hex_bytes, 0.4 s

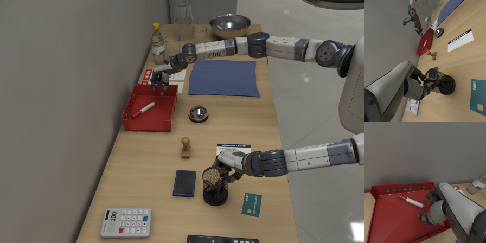R -145 787 1196, -27 93 -24, -74 -5 67, 18, tips 15 23 125, 15 70 125, 6 43 74, -10 40 66, -21 39 60. L 84 763 681, -37 93 5, 43 21 -88, 2, tips 15 -34 124, 16 -59 126, 6 -44 75, -10 -40 66, -22 -39 60. Camera 888, -3 63 78, 100 5 0

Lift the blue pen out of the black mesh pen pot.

800800800800800800D06800800800800800800800800800800800800800800800800800800800800800FFF80E7A87DF80985F7D67FA7FF7E98018017EB800800800
